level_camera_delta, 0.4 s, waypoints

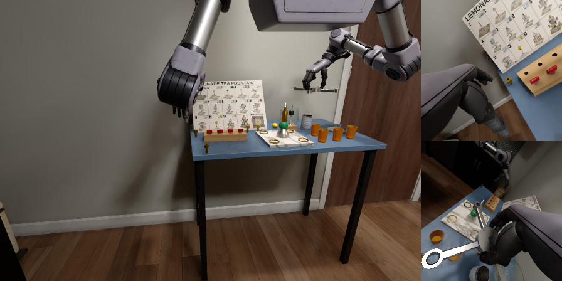R 515 119 1104, 0 100 0, -99 0 -12, 52, tips 15 12 124, 23 79 125, 5 79 126, -12 43 55, -28 39 51. L -118 236 984, 0 100 0, 13 0 -99, 96, tips 15 12 123, 26 -105 124, 5 -106 125, -16 -106 122, -40 -102 103. Base. Camera 361, 0 33 94, 100 1 0

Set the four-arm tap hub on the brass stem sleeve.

R498500499500500500485t502529494i499486498m500483496r500499501l500500500 L498499499500500500500 B477569502
